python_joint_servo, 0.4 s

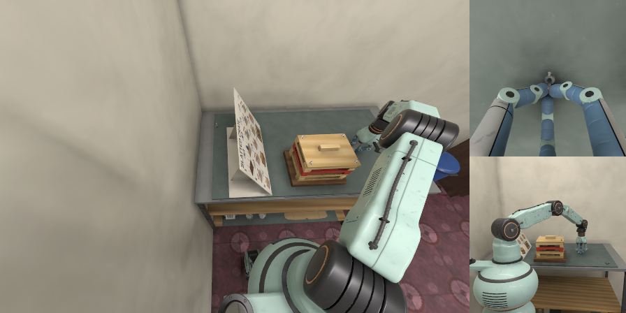R joints 41 69 50 3 58 -100, 509 -446 25, 0 0 -100, 54 84 0, 8, tips 0 -7 145, 7 6 142, -17 10 146. Torso joints 319. Base. Camera 38 206 737, 54 -3 -84, -5 -100 0
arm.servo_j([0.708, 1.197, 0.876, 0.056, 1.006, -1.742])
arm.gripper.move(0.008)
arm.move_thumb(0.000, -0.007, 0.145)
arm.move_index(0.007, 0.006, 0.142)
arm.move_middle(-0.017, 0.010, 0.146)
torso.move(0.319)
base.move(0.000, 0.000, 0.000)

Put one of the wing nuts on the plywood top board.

arm.servo_j([0.709, 1.172, 0.887, 0.056, 1.021, -1.742])
arm.gripper.move(0.000)
arm.move_thumb(0.000, -0.002, 0.143)
arm.move_index(0.003, 0.001, 0.138)
